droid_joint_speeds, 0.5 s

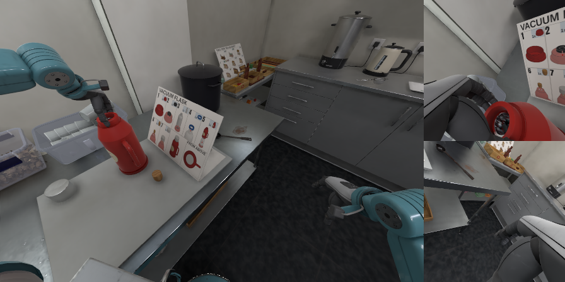R joints 14 29 -6 134 22 -98 24, 428 -266 122, 0 0 -100, 100 0 0, 96, tips 15 -12 123, 21 106 124, 4 106 125. L joints -9 107 16 109 72 -67 67, 477 490 283, 0 0 -100, -82 -58 0, 60, tips 16 -9 124, 21 -84 125, 4 -84 125. Torso joints 313. Base. Head 14 43. Camera 146 20 574, 71 18 -68, 25 -97 0

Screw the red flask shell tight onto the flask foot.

[0.00, 0.00, 0.00, 0.00, 0.00, 0.00, 0.00, 0.00, 0.000, 0.000, 0.000, 0.000, 0.000, 0.000, 0.000, 0.000, 0.000, 0.03, -0.25, 0.06, -0.54, 1.24, 0.28, -2.71, 0.53, 0.000, 0.000, 0.000, 0.000, 0.000, 0.000, 0.000, 0.000, 0.000, 0.000, 0.000, 0.000, 0.000, 0.00, 0.00]
